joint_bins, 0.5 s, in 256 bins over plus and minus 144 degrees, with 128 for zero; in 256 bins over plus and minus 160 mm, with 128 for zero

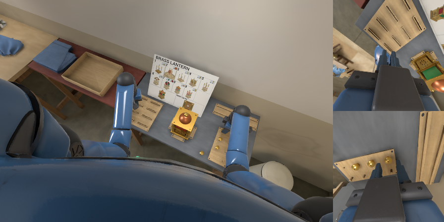R joints 5 10 76 0 -86 -81, 492 -254 72, 0 0 -100, 97 -24 0, 42. L joints 13 4 104 0 -108 12, 450 298 189, 0 0 -100, 42 -91 0, 13. Torso joints 823. Base. Camera 91 16 948, 43 12 -89, 26 -97 0

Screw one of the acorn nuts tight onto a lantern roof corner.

128 129 125 128 130 128 114 128 128 128 128 128 128 36 128 128 128 128
